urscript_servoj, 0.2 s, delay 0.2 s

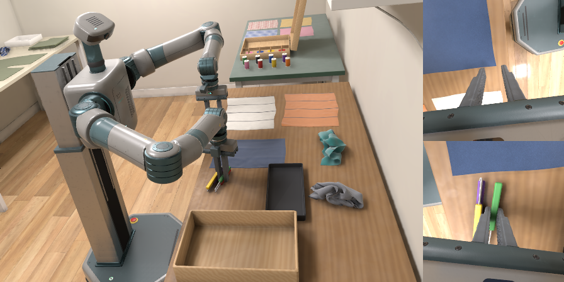R joints 88 44 -95 120 85 -85 4, 517 -195 13, 0 0 -100, 95 -30 0, 14. L joints 102 31 -98 124 97 -83 -1, 472 95 99, 0 0 -100, -100 6 0, 35. Torso joints 605. Base. Camera 711 -1421 895, -15 85 -50, 99 10 -13
servoj([1.5384, 0.7660, -1.6667, 2.0891, 1.4919, -1.4766, 0.0638]) # right
rq_move(228) # right
servoj([1.7800, 0.5413, -1.7066, 2.1692, 1.6981, -1.4447, -0.0253]) # left
rq_move(185) # left
set_torso([0.605])
set_base([0.000, 0.000, 0.0000])

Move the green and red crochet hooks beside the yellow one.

servoj([1.5416, 0.7620, -1.6681, 2.0925, 1.4891, -1.4827, 0.0715]) # right
rq_move(198) # right
set_base([0.000, 0.000, -0.0004])
